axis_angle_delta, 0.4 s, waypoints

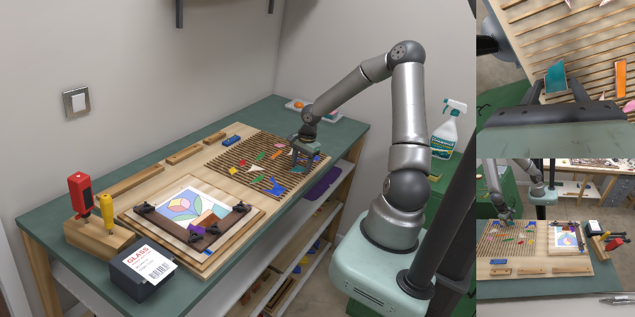R 433 -213 38, 0 0 -100, 98 -20 0, 58. Base. Camera -21 929 762, 47 -72 -51, -80 -59 8

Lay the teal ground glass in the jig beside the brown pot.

position: 0.0 0.0 0.0; rotation: -0.52 -0.43 -0.74 0.1; gripper: 1.8
base: 0.0 0.0 0.0
